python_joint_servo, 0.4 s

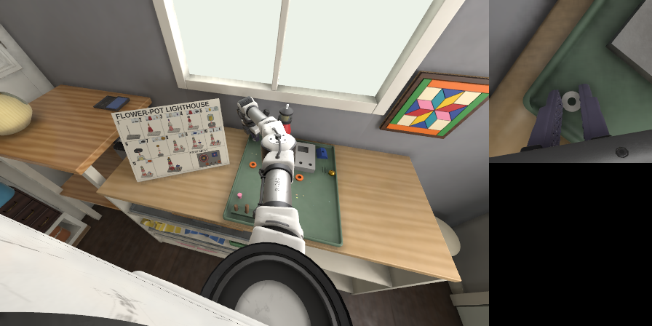R joints -2 80 -100 36 -104 72 77, 939 199 24, 22 -16 -96, -57 -82 0, 20. Torso joints 670. Base. Camera 242 24 696, 60 20 -78, 32 -95 0
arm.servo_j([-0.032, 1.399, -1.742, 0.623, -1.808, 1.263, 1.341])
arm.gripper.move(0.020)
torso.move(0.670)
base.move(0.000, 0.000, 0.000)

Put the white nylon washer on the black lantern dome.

arm.servo_j([-0.002, 1.438, -1.736, 0.687, -1.802, 1.301, 1.362])
arm.gripper.move(0.000)
